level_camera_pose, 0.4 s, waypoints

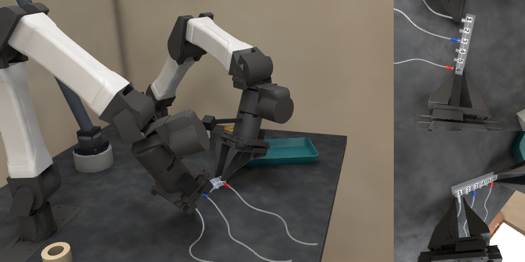R -51 414 701, 41 86 31, 67 -51 53, 17. L 24 407 784, -29 94 -20, -60 -1 80, 17. Camera 447, -3 36 93, 100 7 0
R487604425541586531567449553017 L506602446471594480440499580017

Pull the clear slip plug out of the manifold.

R488607426540586531568449553017 L506602446471594480440499580007
